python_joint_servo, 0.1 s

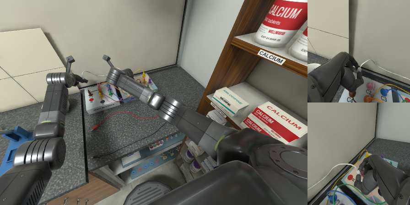R joints 60 -1 -46 53 -10 -75 122, 724 -78 117, 64 25 -73, 36 -93 1, 2, tips 17 34 106, 19 58 108, 6 45 64, -10 43 57, -22 42 51. L joints 58 3 -14 48 8 -51 65, 767 146 127, 43 -53 -73, -78 -63 0, 2, tips 18 -34 106, 18 -57 108, 6 -45 63, -10 -43 57, -22 -42 51. Torso joints 380. Base. Camera 68 -29 571, 62 -25 -74, -37 -93 0
right.servo_j([1.050, -0.016, -0.811, 0.929, -0.169, -1.315, 2.137])
right.gripper.move(0.002)
right.move_thumb(0.017, 0.034, 0.106)
right.move_index(0.019, 0.058, 0.108)
right.move_middle(0.006, 0.045, 0.064)
right.move_ring(-0.010, 0.043, 0.057)
right.move_little(-0.022, 0.042, 0.051)
left.servo_j([1.010, 0.050, -0.252, 0.845, 0.143, -0.885, 1.126])
left.gripper.move(0.002)
left.move_thumb(0.018, -0.034, 0.106)
left.move_index(0.018, -0.057, 0.108)
left.move_middle(0.006, -0.045, 0.063)
left.move_ring(-0.010, -0.043, 0.057)
left.move_little(-0.022, -0.042, 0.051)
torso.move(0.380)
base.move(0.000, 0.000, 0.000)

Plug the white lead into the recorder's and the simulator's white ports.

right.servo_j([1.030, 0.010, -0.809, 0.968, -0.152, -1.286, 2.108])
right.gripper.move(0.000)
right.move_thumb(0.017, 0.036, 0.105)
right.move_index(0.020, 0.053, 0.105)
right.move_middle(0.006, 0.045, 0.063)
right.move_ring(-0.010, 0.042, 0.056)
left.servo_j([0.994, 0.032, -0.259, 0.851, 0.040, -0.890, 1.231])
left.gripper.move(0.000)
left.move_thumb(0.018, -0.039, 0.104)
left.move_index(0.019, -0.053, 0.106)
left.move_middle(0.007, -0.045, 0.063)
left.move_ring(-0.010, -0.043, 0.056)
